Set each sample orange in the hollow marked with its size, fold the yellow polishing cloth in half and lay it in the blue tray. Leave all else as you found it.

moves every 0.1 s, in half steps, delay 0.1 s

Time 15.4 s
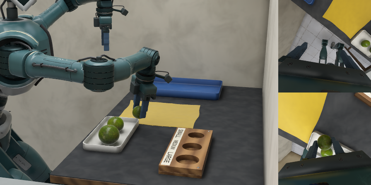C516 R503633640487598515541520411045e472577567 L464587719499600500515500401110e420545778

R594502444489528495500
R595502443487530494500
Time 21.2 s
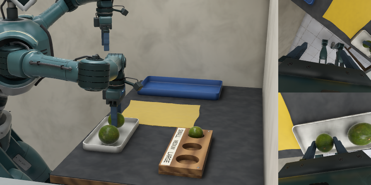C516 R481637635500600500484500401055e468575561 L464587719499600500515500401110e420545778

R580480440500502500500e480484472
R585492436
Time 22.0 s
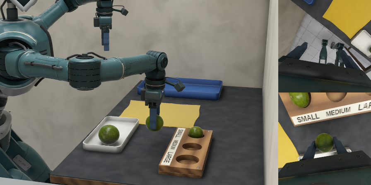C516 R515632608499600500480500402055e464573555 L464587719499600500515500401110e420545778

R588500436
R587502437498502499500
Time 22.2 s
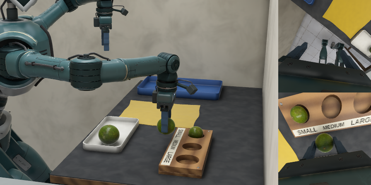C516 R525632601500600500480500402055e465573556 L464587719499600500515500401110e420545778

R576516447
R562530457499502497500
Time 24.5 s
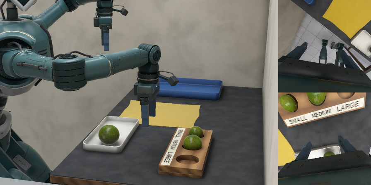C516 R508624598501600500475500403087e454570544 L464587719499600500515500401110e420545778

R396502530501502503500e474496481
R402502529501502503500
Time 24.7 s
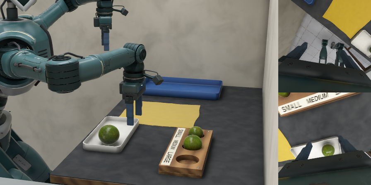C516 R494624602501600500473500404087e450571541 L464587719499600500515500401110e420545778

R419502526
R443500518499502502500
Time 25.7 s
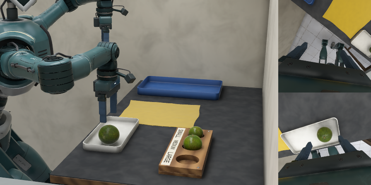C516 R475624608500600500472500404087e447570539 L464587719499600500515500401110e420545778

R502552501
R502556501
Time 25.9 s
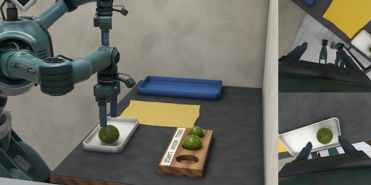C516 R476630608500600500472500404087e447572539 L464587719499600500515500401110e420545778

R500552500
R500546500
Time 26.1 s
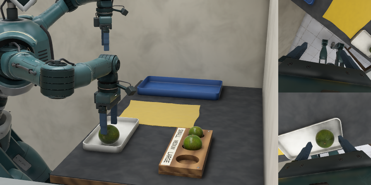C516 R476636608500600500472500404087e447574539 L464587719499600500515500401110e420545778

R500536500500500500473
R500518500
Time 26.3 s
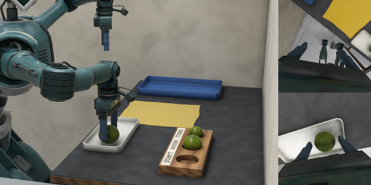C516 R476641608500600500472500404087e448576539 L464587719499600500515500401110e420545778

R500506500
hold
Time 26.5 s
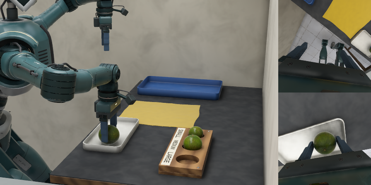C516 R476642608500600500472500404073e448577539 L464587719499600500515500401110e420545778

hold
hold
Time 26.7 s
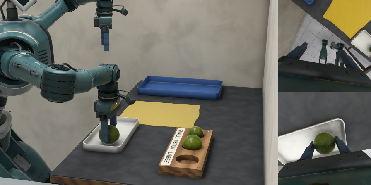C516 R476642608500600500472500404066e448577539 L464587719499600500515500401110e420545778

hold
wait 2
R504474498e499486497
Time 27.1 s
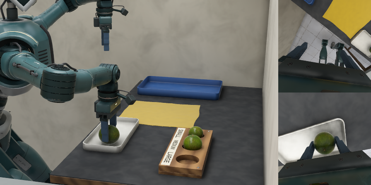C516 R476642608500600500472500404065e448577539 L464587719499600500515500401110e420545778

R511448490e492478495
R535446475e488482492
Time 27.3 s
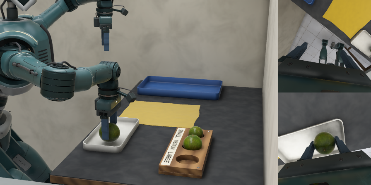C516 R476638608500600500472500404065e448575539 L464587719499600500515500401110e420545778

R560460456e487488491
R577478445e492494495
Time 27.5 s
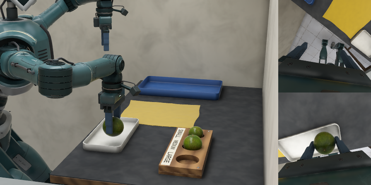C516 R481633604500600500472500404065e446573538 L463588719499600500515500401110e420545778

R583492442e498496499
R584500441
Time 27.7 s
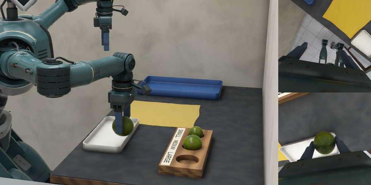C516 R487631599499600500472500404065e445573538 L464587719499600500515500401110e420545778

R586500439
R584500438
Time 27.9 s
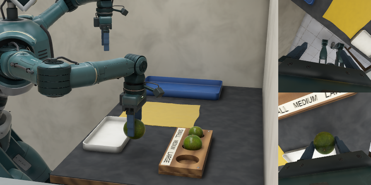C516 R499631591499600500472500404065e446572538 L464587719499600500515500401110e420545778

R586500439499500497500
R584500441
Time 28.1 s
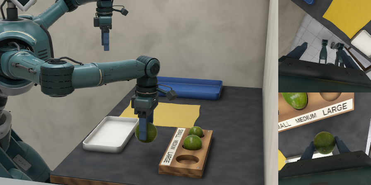C516 R506631586499600500472500404065e447573539 L464587719499600500515500401110e420545778

R586498439
R586500439
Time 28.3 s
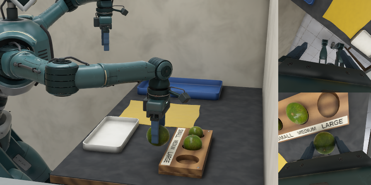C516 R515631579500600500472500404065e450573541 L464587719499600500515500401110e420545778

R583504442
R573518450
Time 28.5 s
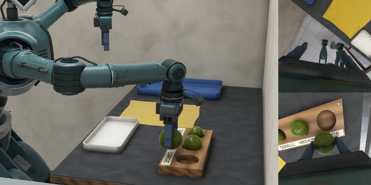C516 R526631571499600501472500404065e454573545 L464587719499600500515500401110e420545778

R558532459
R534540477
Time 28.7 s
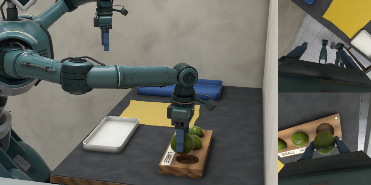C516 R532632566499600501472500404065e459574549 L464587719499600500515500401110e420545778

R514536493
R502524501
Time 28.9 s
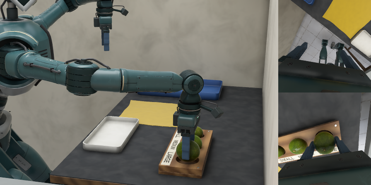C516 R536638563500600500472500404065e462576553 L464587719499600500515500401110e420545778

R499510502500500500520
R500504500
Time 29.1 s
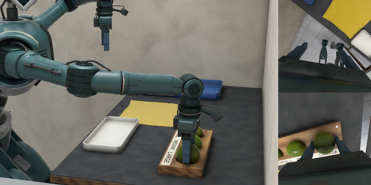C516 R536640563500600500472500404066e462577553 L464587719499600500515500401110e420545778

hold
hold
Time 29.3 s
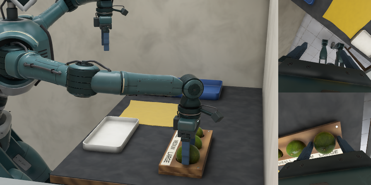C516 R536640563500600500472500404079e462577553 L464587719499600500515500401110e420545778

hold
hold
R500472500 L498510474500504500500
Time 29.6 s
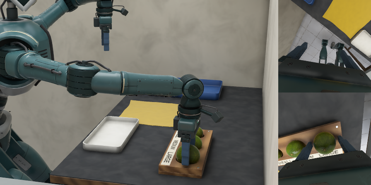C516 R536640563500600500472500404085e462577553 L464587719499600500515500401110e420545778

R499440502500500500461 L497520446500510500460
R494422506500502500500 L495528420500516500460
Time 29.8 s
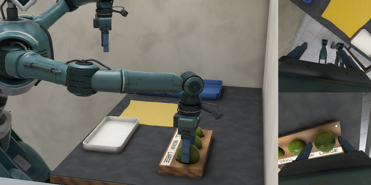C516 R536638563500600500472500404085e462576553 L463588717499600500514500401110e421545777

R486424515e488464490 L495534406500518500460
R475446531500502500500 L495538401498520499460
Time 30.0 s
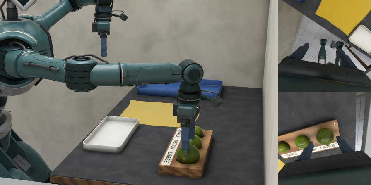C516 R536629564500600500471500404076e462573552 L463591709499600500508500400100e426544773

R465470546500504500500 L495538399498520499460e561486432
R455488557500506500500 L493538397500520500465e560488422
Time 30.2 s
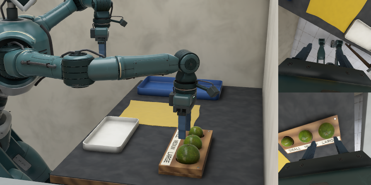C516 R532622568500600500470500405054e460570550 L462596695499600500499500400077e433543767

R450496561502508501500 L493538397500520500500e559494417
R451498564501506503500 L495538399498518499500
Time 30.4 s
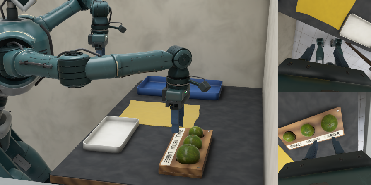C516 R527621575501600500468500405046e458569548 L461600684499600501491501400059e440541758

R453498565499506502500 L495538399498520499500
R451500564500506500500 L495538399498520499500
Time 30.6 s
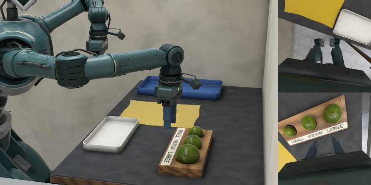C516 R524621580500600500466500406046e456569547 L461603676499600501486500401047e446541748

R450498561502506501500 L495536399498520499500
R451498564502506501500 L493536397498520499500e529512402
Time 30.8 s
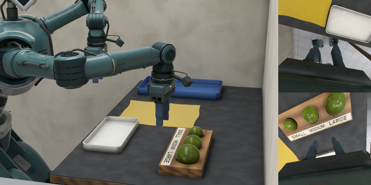C516 R517621589501600499463500407046e455569546 L460609662499600500477500403047e452543738

R453498565502506501500 L495536399498518499500
R452498562502506501500 L495536401498518499500
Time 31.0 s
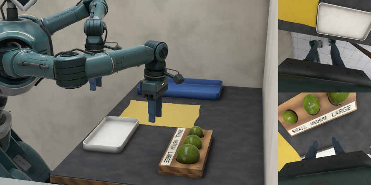C516 R512621596501600500461500408046e455569546 L459613651500600500470500405047e455544727

R454498559502506501500e510488511 L495536406498518499500
R464500548499506502500e511490512 L496530423498516499500
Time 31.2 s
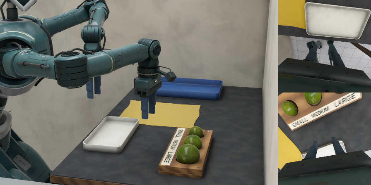C516 R507620603501600500459500409046e456569547 L459617640500600500463500407047e457547716

R473500535 L497522443500512500500
R485500519502502501500 L501510472
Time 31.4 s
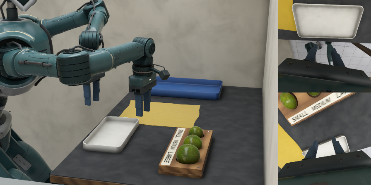C516 R503620608500600499457500410046e457567548 L458620632499600500458500409047e458550707

L501502491
hold
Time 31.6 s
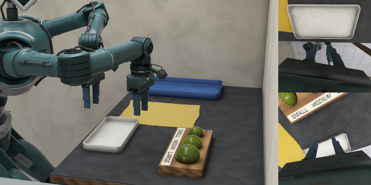C516 R502620609500600500456500410046e458568548 L458620630499600500457500410047e458551703

hold
hold
B504504503
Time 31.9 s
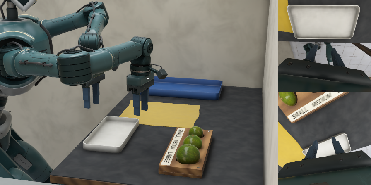C516 R502620609500600500456500410046e458568548 L458620630499600500457500410047e458551703

B511510508
B519516513
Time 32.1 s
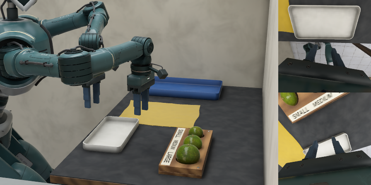C516 R503620611500600501457501410046e458568549 L459620631500600500457500409047e458551704

B526522518
B532528522
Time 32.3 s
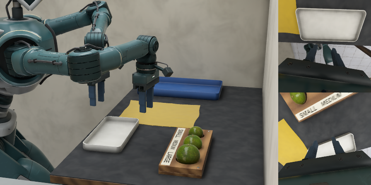C516 R506620616500600500458500409046e464568554 L462620636500600500459500409047e460551709

B537532525
B539534528
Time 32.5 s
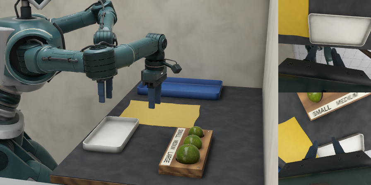C516 R516620630500600500462500407046e473568564 L471620649500600500463500407047e464551719

B541535529
B540535528
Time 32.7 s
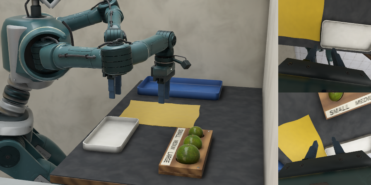C516 R525620645500600500466500406046e484568577 L479620661499600500467500406047e469551731

B538533527
B533529524
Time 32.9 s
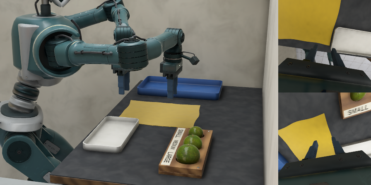C516 R533620661500600500471500404046e495568590 L486620675499600500471500404047e474551744

B529525520
B523520516
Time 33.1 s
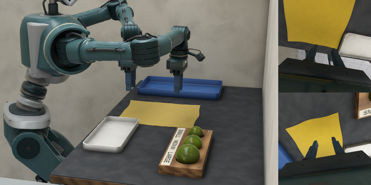C516 R539620673500600500474500403046e505568603 L492620686499600500475500403047e477551755

B516513512
B508506506
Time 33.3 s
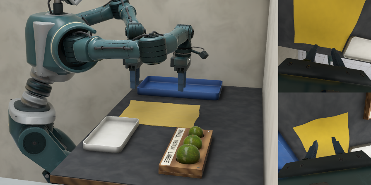C516 R542620682500600500476500403046e511568611 L495620693499600500477499403047e479551763

L499500497501500498500
hold
